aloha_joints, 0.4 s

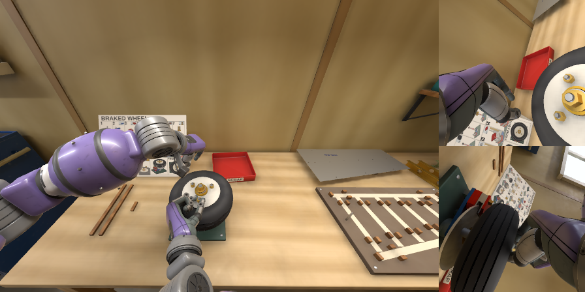R joints 27 1 -60 123 -54 -65 -34, 426 64 988, 87 -43 -24, 45 89 5, 1, tips 14 34 125, 16 56 125, 7 45 63, -10 43 56. L joints 89 41 -64 115 40 -75 21, 556 95 1028, 33 23 -92, -75 65 -11, 9, tips 15 -30 125, 15 -64 125, 6 -44 74, -10 -40 66. Torso joints 454. Base. Head 0 34. Camera 165 0 1358, 83 0 -57, 0 -100 0
[1.558, 0.717, -1.119, 2.015, 0.699, -1.314, 0.364, 0.09, 0.015, -0.030, 0.125, 0.015, -0.064, 0.125, 0.006, -0.044, 0.074, -0.010, -0.040, 0.066, 0.466, 0.013, -1.044, 2.144, -0.936, -1.131, -0.591, 0.02, 0.014, 0.034, 0.125, 0.016, 0.056, 0.125, 0.007, 0.045, 0.063, -0.010, 0.043, 0.056, 0.454, 0.000, 0.000, 0.000, 0.001, 0.600]

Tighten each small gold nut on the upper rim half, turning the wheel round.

[1.560, 0.716, -1.119, 2.016, 0.698, -1.316, 0.365, 0.09, 0.014, -0.029, 0.124, 0.015, -0.064, 0.125, 0.006, -0.044, 0.074, -0.010, -0.040, 0.066, 0.495, -0.029, -1.081, 2.092, -1.026, -1.224, -0.530, 0.00, 0.019, 0.061, 0.114, 0.021, 0.032, 0.115, 0.007, 0.045, 0.063, -0.010, 0.044, 0.056, 0.454, 0.000, 0.000, 0.000, 0.001, 0.600]
